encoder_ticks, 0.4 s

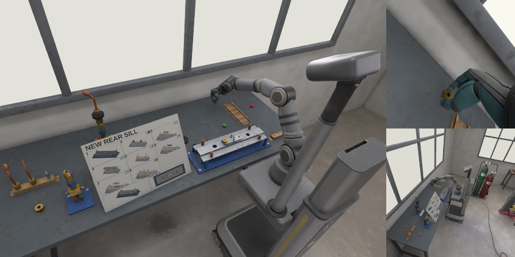R joints 9 36 19 80 -28 30 24, 641 49 93, 2 0 -100, 100 -2 2, 10, tips 13 24 104, 13 55 105, 6 38 53. Torso joints 456. Base. Camera -334 790 960, 63 -39 -67, -48 -88 7
2152,2452,2269,2957,1734,2389,2316,10,13,24,104,13,55,105,6,38,53,456,0,0,2048

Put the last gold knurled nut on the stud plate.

2176,2369,2289,3021,1761,2406,2304,0,14,37,100,15,43,101,6,38,53,456,0,0,2048
